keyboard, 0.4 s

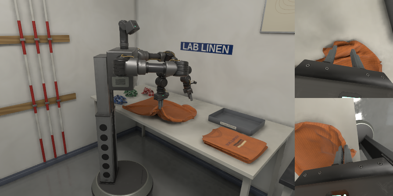R 109 590 1498, 0 100 0, -74 0 -67, 5. L 413 621 1814, 32 94 11, 13 7 -99, 43. Base. Camera 736, 0 32 95, 100 -1 0

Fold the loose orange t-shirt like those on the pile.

R> z2 L> d13 f20 w29 i1 e14 j4 x3
